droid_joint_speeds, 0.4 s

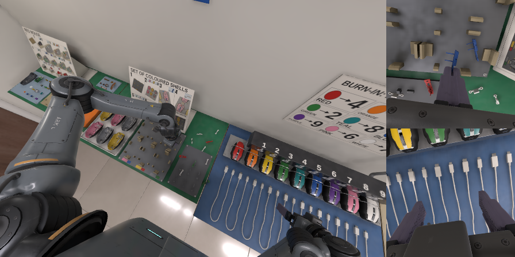R joints -16 -8 28 138 38 -106 -65, 296 -403 147, 34 0 -94, 0 -100 0, 94. L joints 80 45 -111 112 -66 -17 59, 380 219 69, 0 -1 -100, 100 -9 0, 1. Torso joints 505. Base. Head 25 66. Camera 214 25 795, 37 17 -91, 42 -91 0

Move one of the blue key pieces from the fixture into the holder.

[0.00, 0.01, -0.01, 0.01, -0.01, -0.01, 0.02, 0.00, 0.15, -0.23, -0.16, 0.04, 0.03, 0.05, -1.19, 1.00, -0.004, 0.000, 0.000, 0.000, 0.00, 0.00]
